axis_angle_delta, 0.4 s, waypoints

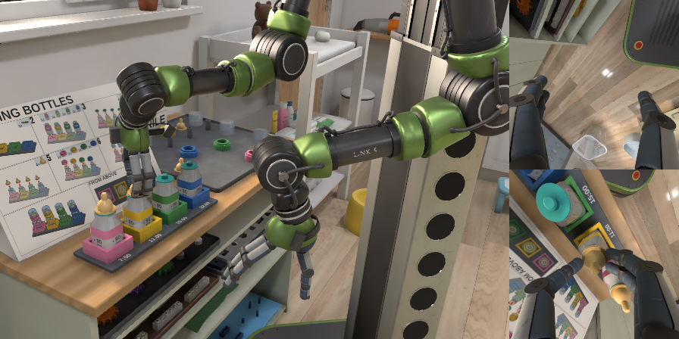R 493 -41 126, 0 0 -100, -35 94 0, 32, tips 0 -25 145, 12 25 148, -12 24 147. L 258 220 48, 30 0 -95, -95 0 -30, 126, tips 0 75 145, 12 -74 147, -12 -74 147. Base. Camera 429 911 592, -18 -89 -41, -98 17 5

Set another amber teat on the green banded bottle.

right position: -0.1 -0.1 3.2; gripper: 3.5; thumb: 0.0 -0.3 0.0; index: 0.0 0.1 -0.1; middle: 0.0 0.3 0.0
left position: 0.0 0.0 0.0
base: 0.0 0.0 0.0
